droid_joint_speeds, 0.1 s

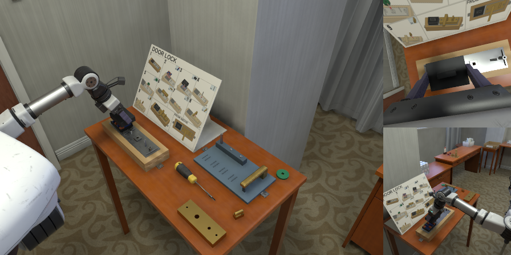R joints -79 85 80 102 93 77 -1, 770 210 124, 37 -15 -91, -36 -93 1, 85. Torso joints 628. Base. Camera 79 -504 865, 65 38 -65, 48 -88 -4

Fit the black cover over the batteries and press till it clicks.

[0.05, -0.07, 0.06, -0.30, 0.02, -0.07, 0.27, 0.31, 0.000, 0.000, 0.000, 0.00]
